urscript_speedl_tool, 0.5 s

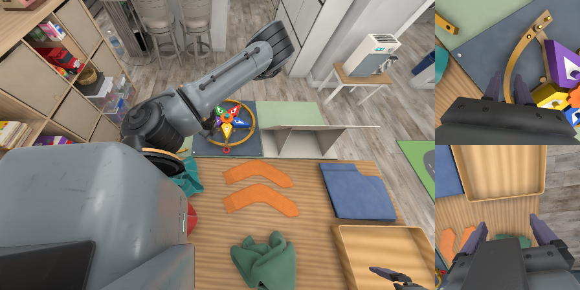R 478 554 -188, 14 99 3, 5 2 -100, 94. L -50 724 418, 0 100 0, 62 0 79, 30. Base. Head 86 63. Camera 776, 0 89 45, 100 0 0

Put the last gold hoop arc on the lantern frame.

speedl(in_tool([0.000, 0.000, 0.000, 0.00, 0.00, 0.00]), a=5) # right
rq_move(0) # right
speedl(in_tool([0.088, -0.134, -0.118, 0.01, -0.01, -0.44]), a=5) # left
rq_move(174) # left
set_base([0.000, 0.000, 0.000])
set_head([0.00, 0.00])
